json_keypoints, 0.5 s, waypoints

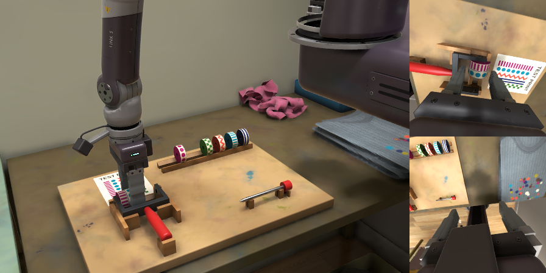R 339 -88 314, 0 0 -100, 0 -100 0, 94. L 416 361 68, 0 1 -100, 100 -6 0, 54. Base. Camera -295 588 529, 79 -44 -43, -51 -86 -4
{"right": {"points": [339.3, -87.3, 434.2, 339.0, -30.5, 314.1, 339.0, -144.5, 314.3]}, "left": {"points": [416.2, 360.6, 187.7, 453.1, 359.2, 67.7, 379.3, 363.5, 67.7]}, "base": [0.0, 0.0, 0.000]}

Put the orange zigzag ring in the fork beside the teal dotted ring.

{"right": {"points": [338.3, -87.7, 434.4, 338.2, -30.7, 314.4, 338.2, -144.7, 314.5]}, "left": {"points": [439.5, 299.6, 229.9, 477.1, 297.6, 110.1, 403.2, 301.3, 109.7]}, "base": [0.6, -0.4, 0.000]}
